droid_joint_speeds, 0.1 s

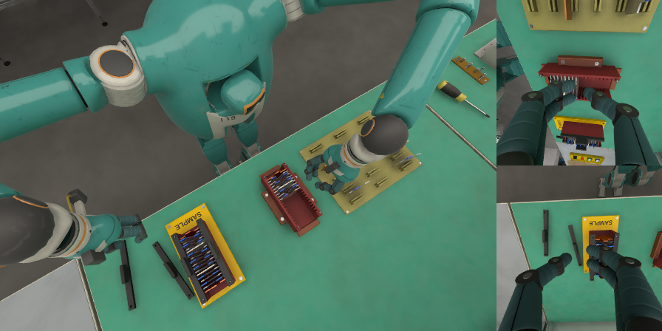R joints 80 104 -53 117 112 -98 -54, 342 -389 236, 0 0 -100, 0 100 0, 21, tips 0 -20 145, 12 18 147, -12 18 147. L joints 123 51 -114 100 -47 54 49, 437 64 133, -10 -25 -96, 99 -5 -9, 11, tips 0 15 145, 12 -13 146, -12 -14 146. Torso joints 481. Base. Camera 500 -175 713, -32 17 -93, 53 85 -3

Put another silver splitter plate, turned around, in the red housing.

[-0.01, -0.01, -0.01, -0.01, -0.01, 0.00, 0.00, 0.83, 0.000, 0.000, 0.000, 0.000, 0.000, 0.000, 0.000, 0.000, 0.000, -0.82, 0.71, 0.41, -0.55, 0.59, 0.12, -1.45, 0.91, 0.000, 0.000, 0.000, 0.000, 0.000, 0.000, 0.000, 0.000, 0.000, 0.002, 0.000, 0.000, 0.00]
